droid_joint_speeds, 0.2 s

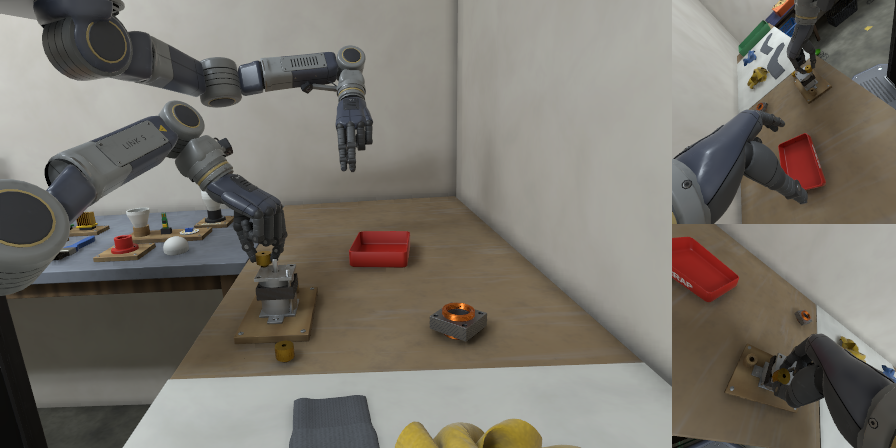R joints -36 44 -53 76 -3 -96 76, 358 212 99, 0 -1 -100, 99 11 0, 8, tips 15 31 124, 15 64 125, 7 44 71, -10 40 63, -21 39 57. L joints 76 81 -77 48 111 -101 -100, 418 526 207, 0 0 -100, -28 96 0, 96, tips 15 12 123, 24 -105 124, 6 -106 125, -10 -40 66, -21 -39 60. Torso joints 627. Base. Camera 692 -389 326, -31 91 -26, 95 30 -6

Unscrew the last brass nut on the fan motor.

[0.92, -0.23, -0.38, 0.59, 0.74, 1.11, -1.98, 1.00, 0.000, 0.000, 0.000, 0.000, 0.000, 0.000, 0.000, 0.000, -0.006, 0.000, 0.000, -0.007, 0.003, 0.000, -0.006, -0.01, 0.00, 0.00, -0.03, 0.00, -0.01, -0.02, 0.00, 0.000, 0.000, 0.000, 0.000, 0.000, 0.000, 0.000, 0.000, 0.000, 0.000, 0.000, 0.000, 0.000, 0.000, 0.000, -0.001, 0.000, 0.000, 0.00]
